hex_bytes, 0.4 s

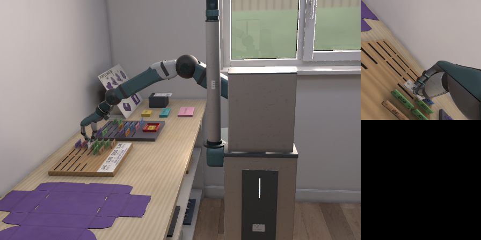R -437 612 1651, -6 99 9, -99 -7 10, 0, tips 15 40 125, 24 54 126, 6 54 126. Base. Camera 698, -1 31 95, 100 4 0

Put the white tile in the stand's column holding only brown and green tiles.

8518399128048087F9FE9800800800800800800800800800800800800
